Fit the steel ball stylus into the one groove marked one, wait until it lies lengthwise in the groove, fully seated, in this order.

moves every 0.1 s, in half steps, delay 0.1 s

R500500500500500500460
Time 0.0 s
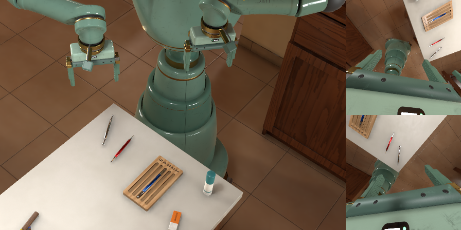C550 R460774506500600500402500480110e398714543 L537758509500600500402500480110e609701522

R504516502500504500460
R512542504500508500460
R515568505500514500470
R518588505500520500500
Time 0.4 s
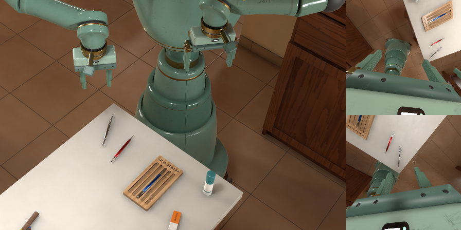C550 R461778507500600501401500483058e398717542 L537758509500600500402500480110e609702522

R518600505498524501500
R515604505498528501500
R509604503497528499500
R506602501497524499500
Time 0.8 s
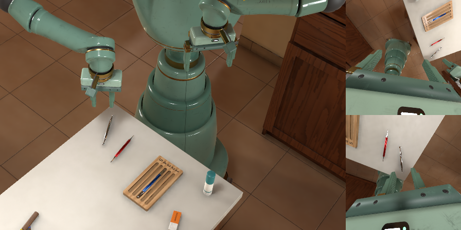C550 R465803508500600501400500504040e403730541 L537758509500600500402500480110e609702522

R503586501499518498500
R501566502499512498500
R501544502498506501500 L501498502
R500524500
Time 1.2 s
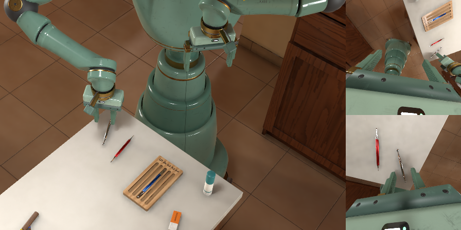C550 R466819508500600501401500515040e407740543 L537758509500600500402500480110e609702522

R500512500
R500506500
hold
hold
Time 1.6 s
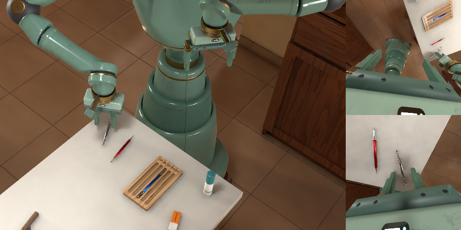C550 R466823508500600500401500516040e408742544 L537758509500600500402500480110e609701522

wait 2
R505510504500502500500
R510522508
R510528508499502498500
R505530504
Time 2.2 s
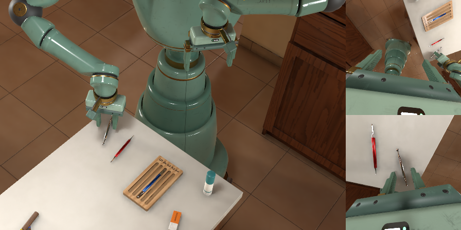C550 R467826509500600500401500517040e409744544 L537758509500600500402500480110e609701522

R502524503
R499516503
hold
hold
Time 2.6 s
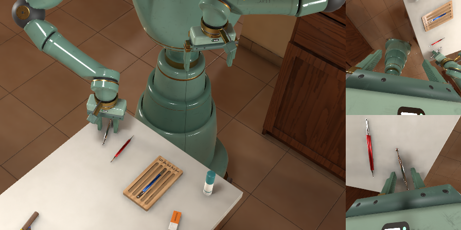C550 R468831509500600500402500517040e411747545 L537758509500600500402500480110e609701522

hold
R500500500
R500500500500500500460
hold
hold
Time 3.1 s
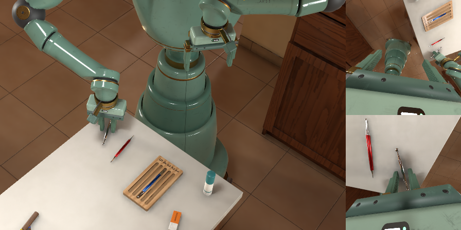C550 R468831509500600500402500517025e411747545 L537758509500600500402500480110e609701522

hold
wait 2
R506476494500502500500
R513452484500504500500
R528444465500510500500
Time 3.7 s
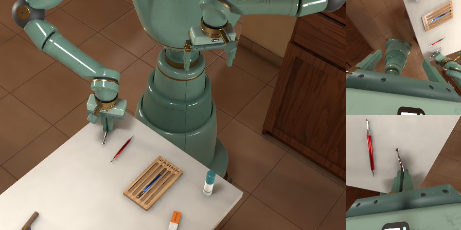C550 R468829509500600500402501518006e411746544 L537758509500600500402500480110e609701522

R543446446500514500500
R553456432502518499500
R559468426502520499500
R561478422500522500500
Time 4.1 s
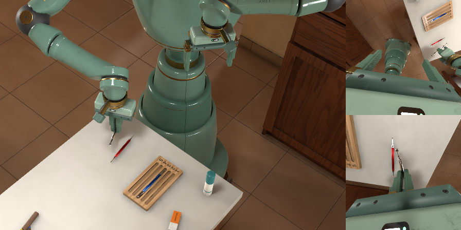C550 R476818497500600500404500528006e416748536 L537758509500600500402500480110e609701522

R561484422498522501500
R561490422498522501500
R561494422499522498500
R560500420499522498500
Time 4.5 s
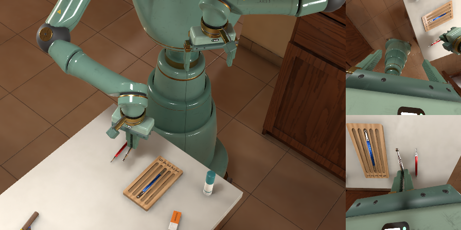C550 R490815480500600501410499544006e433752524 L537758509500600500402500480110e609701522

R559506421497520499500
R557514427497518499500
R553522432497516499500
R538528449497512499500
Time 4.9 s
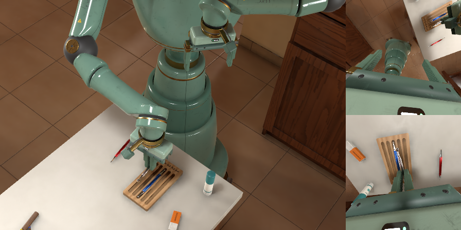C550 R502815464500600501417500556006e453751514 L537758509500600500402500480110e609701522

R523530469496508501500
R510526486
R501518497
R498512501
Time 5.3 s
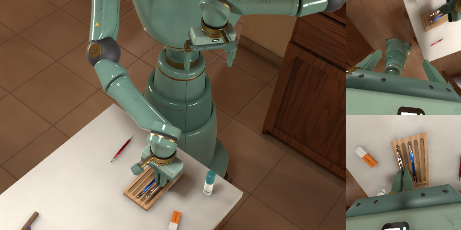C550 R510822454500600500422500562006e466750510 L537758509500600500402500480110e609701522

R498506501500500500500
hold
hold
R498512501
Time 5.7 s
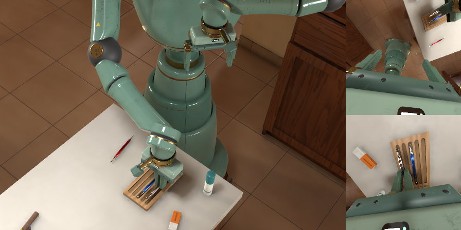C550 R510824454500600500422500562006e467750511 L537758509500600500402500480110e609701522

R499524503
R501524502
R501516502
R500510500
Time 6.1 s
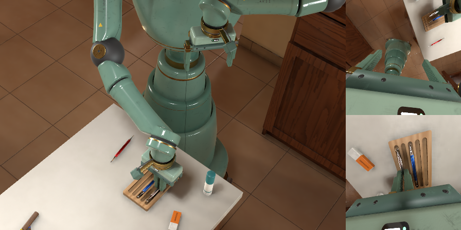C550 R510828455500600500422500562006e469751511 L537758509500600500402500480110e609701522

R498504501
hold
hold
R498502501500500500512
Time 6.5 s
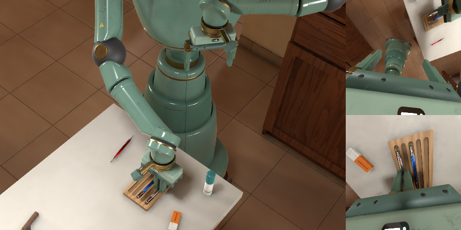C550 R510829455500600500422500562006e470751511 L537758509500600500402500480110e609701522

hold
R501500502
hold
R501498502
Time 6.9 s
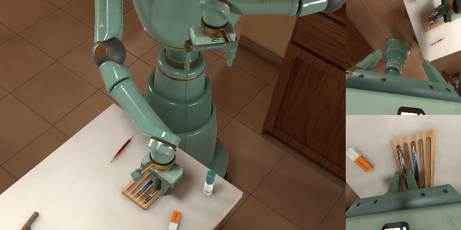C550 R510829455500600500422500562018e470751511 L537758509500600500402500480110e609701522

R501486502
R500472500
R498454501
R500440500
